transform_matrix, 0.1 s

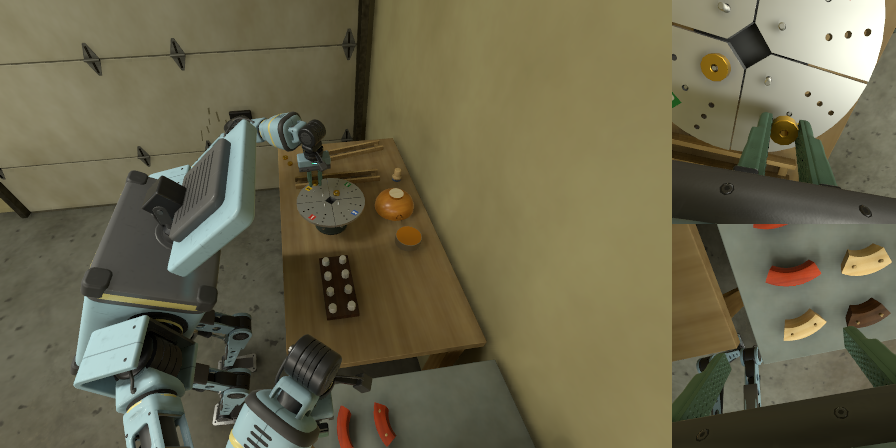R 420 -362 1025, 1 0 -100, 0 -100 0, 110. L 486 381 971, 0 0 -100, -100 -5 0, 24. Base. Camera 429 -549 1769, 10 66 -74, 99 -15 0
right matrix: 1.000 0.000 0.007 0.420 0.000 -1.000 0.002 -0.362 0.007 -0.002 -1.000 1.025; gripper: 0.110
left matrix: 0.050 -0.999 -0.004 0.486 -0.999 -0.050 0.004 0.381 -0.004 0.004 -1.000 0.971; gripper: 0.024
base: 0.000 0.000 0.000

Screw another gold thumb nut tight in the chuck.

right matrix: 1.000 0.000 0.008 0.420 0.000 -1.000 0.002 -0.362 0.007 -0.002 -1.000 1.025
left matrix: 0.340 -0.940 0.003 0.502 -0.940 -0.340 0.003 0.362 -0.002 -0.004 -1.000 0.968; gripper: 0.000
